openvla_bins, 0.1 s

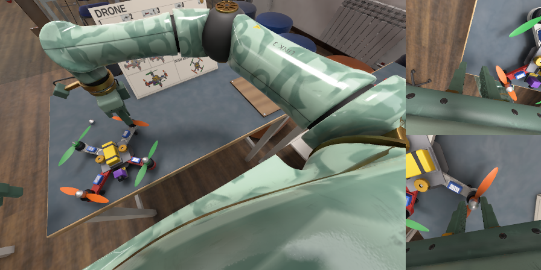R -246 -57 438, 0 50 87, -51 -75 43, 26. L -422 131 287, 0 49 87, 85 -46 26, 26. Base. Head -29 60. Camera 435, 0 -50 -87

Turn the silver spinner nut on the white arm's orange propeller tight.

128 127 129 128 108 91 60 128 128 128 128 128 128 60 128 128 128 128 128
